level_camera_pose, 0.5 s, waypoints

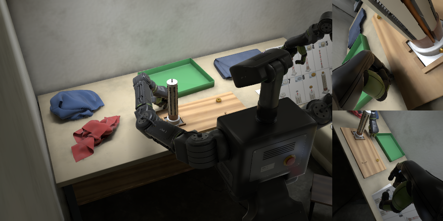R 474 850 1377, 1 100 0, -83 0 56, 18, tips 17 23 107, 17 70 108, 7 43 74, -10 40 66, -22 39 59. L -59 1164 1517, -7 98 19, -94 0 -35, 0, tips 21 -44 80, 17 -48 125, 6 -43 74, -10 -40 66, -22 -39 60. Base. Camera 1180, -3 62 79, 100 4 0
R619713594501600500417500556018t500500500i500500500m500500500r500500500l500500500 L485791629493598519406500465000t500500500i500500500m500500500r500500500l500500500 B500500500

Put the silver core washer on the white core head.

R618713594t500499500l500500499 L485792629493598519406500465000t499500500
